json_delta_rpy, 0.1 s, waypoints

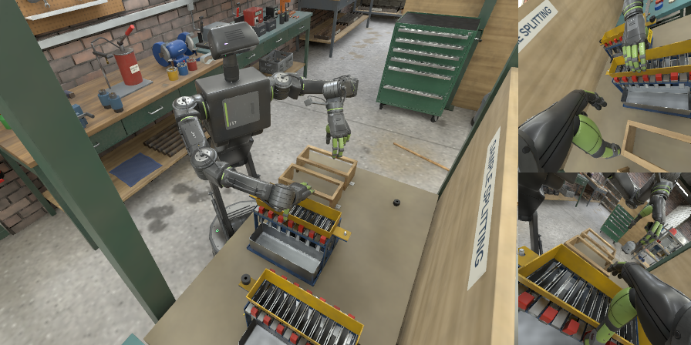R 526 8 233, -10 13 -99, -52 84 16, 96, tips 15 -22 117, 21 116 118, 4 117 119, -12 117 115, -28 114 95. L 412 249 324, -1 -1 -100, -96 29 0, 79, tips 15 -1 124, 24 -94 125, 6 -95 125, -10 -40 66, -21 -39 60. Base. Camera 1117 -388 1024, -68 30 -67, 44 90 -5

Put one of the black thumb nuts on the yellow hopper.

{"right": {"position": {"x": -19.5, "y": -38.3, "z": 48.4}, "rotation": {"roll": -1.9, "pitch": -0.2, "yaw": -16.2}, "thumb": {"thumb_x": 1.1, "thumb_y": -1.3, "thumb_z": -0.2}, "index": {"index_x": 0.1, "index_y": 0.0, "index_z": 0.0}, "middle": {"middle_x": -0.3, "middle_y": 1.0, "middle_z": -0.8}, "ring": {"ring_x": 0.0, "ring_y": 0.1, "ring_z": -0.1}, "little": {"little_x": 0.3, "little_y": 0.1, "little_z": -0.6}}, "left": {"position": {"x": 42.0, "y": 74.1, "z": -61.2}, "rotation": {"roll": 0.1, "pitch": 0.1, "yaw": 11.2}, "grip": 0.55, "thumb": {"thumb_x": 0.0, "thumb_y": -12.0, "thumb_z": 0.0}, "index": {"index_x": 0.0, "index_y": 12.0, "index_z": 0.0}, "middle": {"middle_x": 0.0, "middle_y": 16.6, "middle_z": 0.0}, "ring": {"ring_x": 0.0, "ring_y": -0.1, "ring_z": -0.3}, "little": {"little_x": 0.4, "little_y": -0.2, "little_z": 1.2}}, "base": {"forward": 0.1, "left": 0.1, "turn_left": 0.0}}
